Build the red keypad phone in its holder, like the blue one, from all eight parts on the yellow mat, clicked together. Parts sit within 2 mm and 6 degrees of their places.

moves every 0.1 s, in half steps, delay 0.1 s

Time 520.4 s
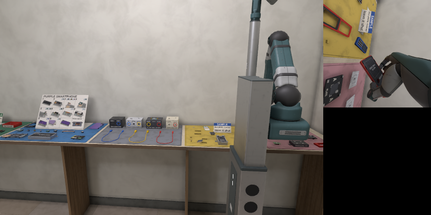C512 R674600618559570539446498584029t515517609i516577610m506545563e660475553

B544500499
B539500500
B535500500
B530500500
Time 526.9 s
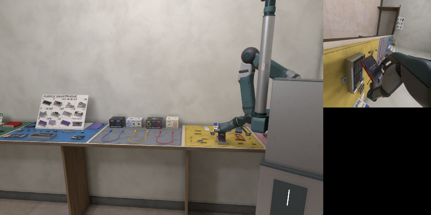C512 R598618592493558581401502490029t516517609i516577609m506545563e624495561

hold
hold
hold
R500490500
R500480500
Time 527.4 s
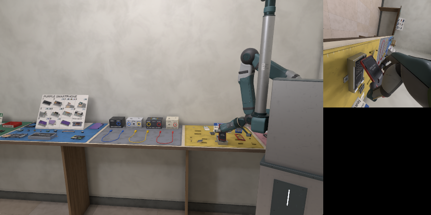C512 R599618592493557582401503489029t516517609i516577609m506545563e624496561

R502468501
R504464506497502501500
R508466517493508501500
R514474526489512499500
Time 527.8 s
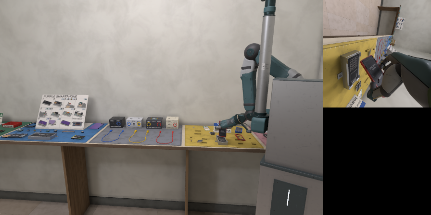C512 R599612593494558581400502490029t516517609i516577609m506545563e627490558

R521488536487516500500
R525500542484520501500
R528506548479524501500
R531506552479526501500
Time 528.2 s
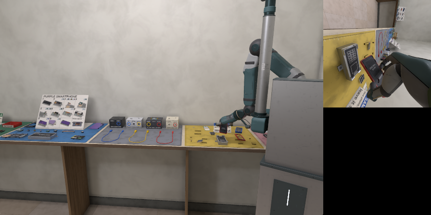C512 R603610599502565576400502501029t516517609i516577609m506545563e634484558

R536508554479528501500
R540512556477530502500
R542514557477530502500
R543518555479530503500
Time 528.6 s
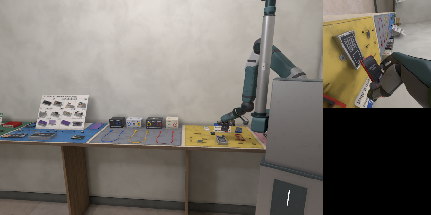C512 R611613611516577561403502522029t516517609i516577609m506545563e641482561

R543526551480528504500
R541534545481526502500
R536540537486522502500
R530540530488518501500
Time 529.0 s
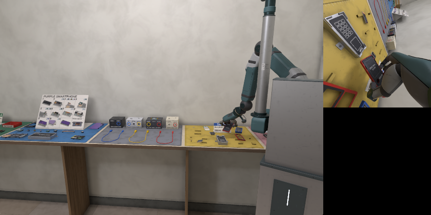C512 R620619620525585546409504541029t516517609i516577609m506545563e645485567

R522534519493512501500
R514526513495508502500
R508514506
R503504503500502500500
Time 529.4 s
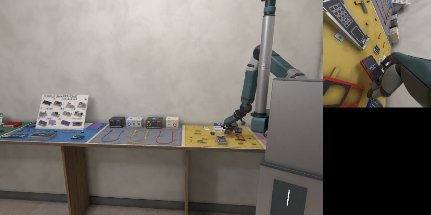C512 R624626623527588539412506548029t516517609i516577609m506545563e646490573

hold
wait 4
R489506495499498502500
R478514490
R476520491499496502500
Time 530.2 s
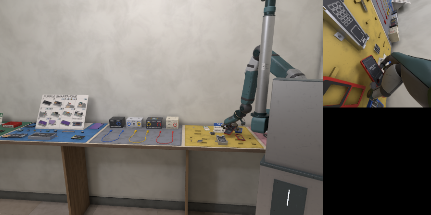C512 R623626623527588539412505548029t516517609i516577609m506545563e645491574

R479522493
R488522497499498502500
R496524498
R500522500
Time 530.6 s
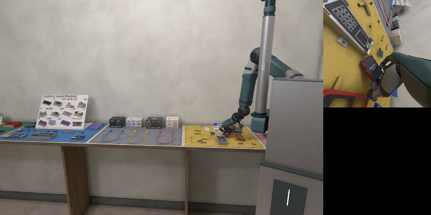C512 R619630622525588539411505546029t516517609i516577609m506545563e642495575

R501520503500500500500
R503514503
R503512503
R502510501t500508498i501493499
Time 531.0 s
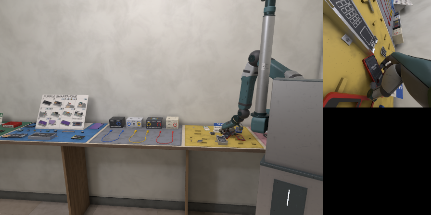C512 R619635622525588539411505546029t516516609i516577609m506545563e641499577

R500508500
hold
hold
Rt500506499i501495500
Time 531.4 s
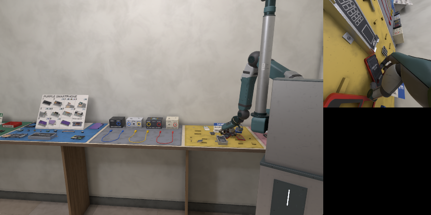C512 R619636623525588540411505546029t516516609i516577609m506545563e641500578

R503504499t500502500i500498500
R503502499t500499501i500501501
R502496501t500500501
R504488502i500500501
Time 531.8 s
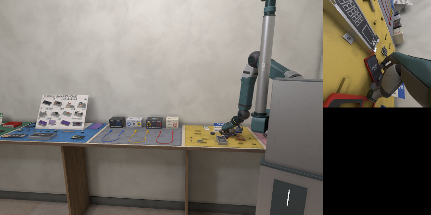C512 R619636622525588539411504546031t515515610i516578609m506545563e641500578

R507480510501500498500
R509474518
R513474528502502496500
R516478532502502496500
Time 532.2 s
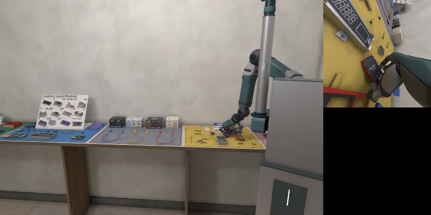C512 R620633624526588540412505546032t515515610i516579610m506545563e643497577

R515482529502500496500t500502500i500498500
R514488522502500496500
R508492512
hold
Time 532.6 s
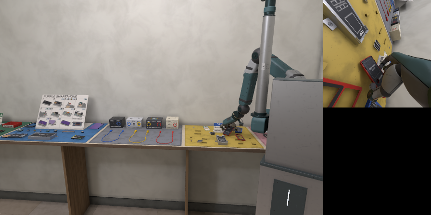C512 R623629630529587541412507547032t515515610i516578610m506545563e646495577

hold
Rt500502500i500498500
Rt500503499
hold
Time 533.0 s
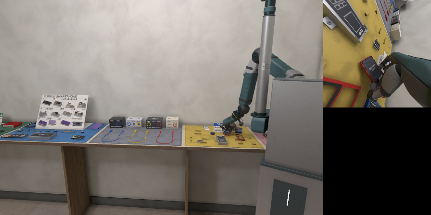C512 R624629631529587541412507547031t515515610i515578610m506545563e646494577

Ri500497499
hold
hold
R493500486499500502500
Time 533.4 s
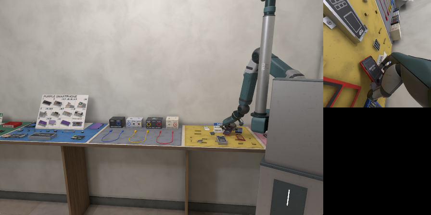C512 R624629631529587541412507547031t515515610i516578610m506545563e646494577

R484500473498498504500
R479498464498496504500
R480498467
R485506471498498504500t501503500
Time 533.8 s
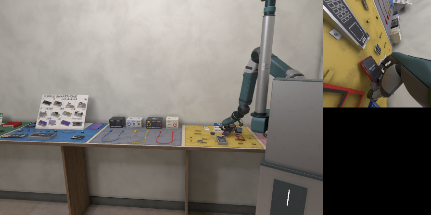C512 R620629625527587540411506546031t515515610i516578610m506545563e644494575

R488514479
R494520489
R500522500
R503522503t500503500
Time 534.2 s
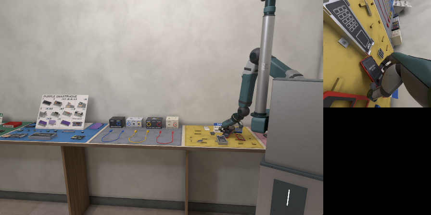C512 R619631622525588540411505545031t516515610i516578610m506545563e642495575

R502520505i500497499
R503516503
R502512501t500503500
R502510501
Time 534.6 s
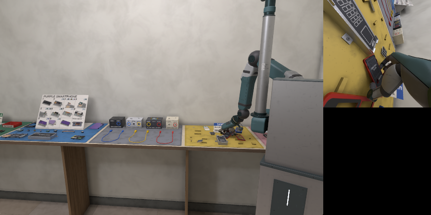C512 R619635623525588540411505545031t516515610i516578610m506545563e641499577

R502508501
hold
hold
Ri500498501
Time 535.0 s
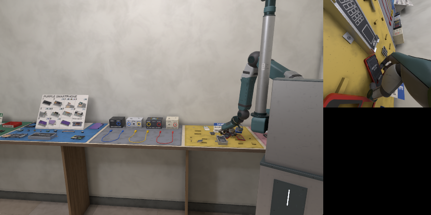C512 R619636623525588540411505545031t516515610i516577609m506545563e641500578

R503504499501498498500t499500506i500501507
Rt498500506i499502508
Ri500503508
Rt499501503i500504506
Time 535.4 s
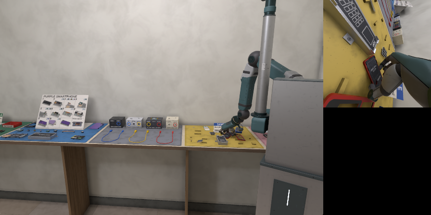C512 R619635622525588542411504545032t514513615i515576614m506545563e641500578

R505508504i500506504
R506502505i500508504
R508494510t500502499i500509503
R511486518499502497500i500509502
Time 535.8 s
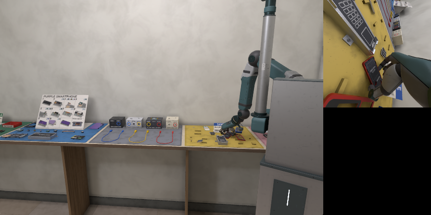C512 R619634622525588541411504545033t513513617i515578617m506545563e641499577

R515478529500502496500t502497498i501507500m500499511
R520476533501502494500t502502498i501495499m500499510
R518478533t502496499i500499498m500500509
R514484526502502496500t501504499i500492499m500500502
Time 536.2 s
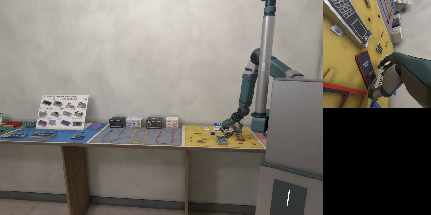C512 R622630628528587541411507546034t515514615i516583618m506543572e644496577

R509490518t501510498i501488498m500500497
Rt500497499i500502498m500500501
hold
hold
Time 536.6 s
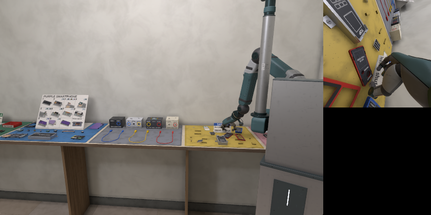C512 R623629631529586541412507546029t516516614i516577616m506543572e646495577

hold
hold
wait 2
R495498491497504505500t500504496i500497497
R490496480493510510500t500510499i500490499m500500499
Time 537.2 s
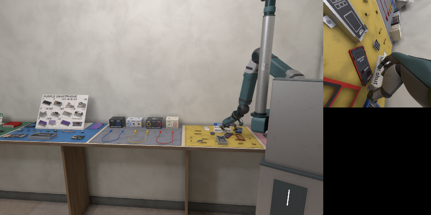C512 R623629631529586542412507546038t515510614i515583615m506544574e646495577

R483492470489516515500t500502497i500497495m500499500
R480492467485518517500t501507499i501493498m500500499
R482492467486518516500t501516496i502485495m500500497
R485494471489514515500t500501500i500499500m500501500
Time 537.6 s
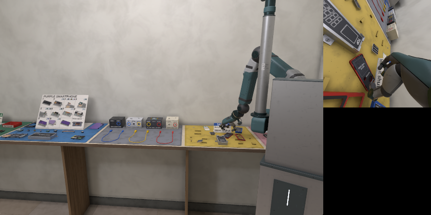C512 R620628625524591533416503554029t515516611i516577611m506543574e645492574

R488494479493512510500t500508497i501493495m500500499
R492498485495508506500t500489498i499512499m500500502
R497498492497504503500
R499500497
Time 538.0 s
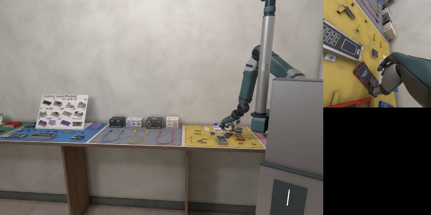C512 R617627620519595525421500561018t516524609i517570608m506544573e644491572

Rt500496500
hold
hold
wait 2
R500518500
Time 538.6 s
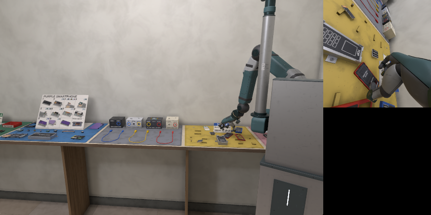C512 R617627620519595524421500562032t516515608i516580609m506544574e644491572

R500538500
R500544500
R500538500
R500528500502498501500
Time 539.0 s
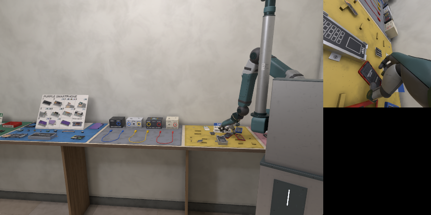C512 R617633620519595524421500562032t516515608i516580609m506544574e642496575

R501520498
hold
R500502500500500500500
Ri500500501
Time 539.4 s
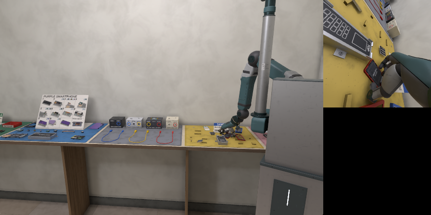C512 R617637620519595525421500561032t516515608i516580608m506544574e641499577

hold
Rt501504499i501494500
Rt501505498i501495499
hold
Rt500500501i500501500
Rt500501501i500498500m500500498
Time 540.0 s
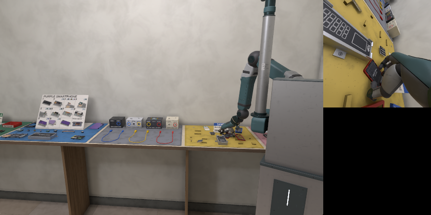C512 R617637620519595525421500561028t516517607i516577608m506544574e641499577

Rm500500497
Rt500505498i500495498m500500497
Rm500500497
hold
R500500500m500500498
R500492500t500505499i501494499m500500498
R500482500
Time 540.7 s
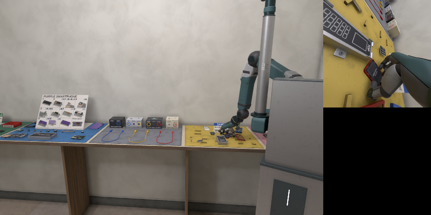C512 R617637620519595525421500561027t516518607i516577607m506544570e641499577

R500470500
R497462497500498500500t501506499i501494499m500500498
R490456489503494499500t501505499i501495499m500501498
R482456483505488498500t501500500i500497501m500500507
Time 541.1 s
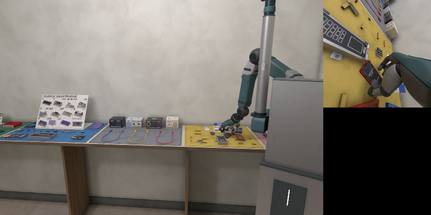C512 R617632620519595525421500561019t516523606i517571606m506544568e642495575

R477466478506484496500t500499501i500497502
R483484485t500501501i500497502
R494496495503496499500t500503501i500496501m500500502
Rt501504500i501495500
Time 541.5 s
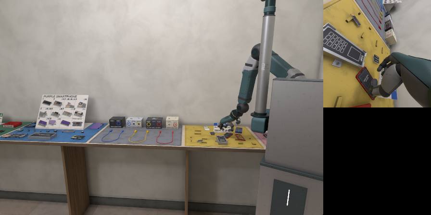C512 R613625617519593530416499554016t517524606i517567608m506544574e641489570

R500500500t501504500i501495500
Rt501504500i501494500
R500500500t500503500i500495500
Rt500503500i500495500
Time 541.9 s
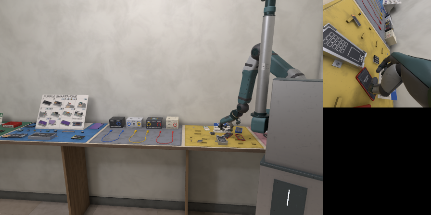C512 R613625617518593531416499554009t518528607i518562608m506543574e641489570

Rt500501500i500499500
Rt499488500i498518499
Rt498484502i497522500
Rt498486502
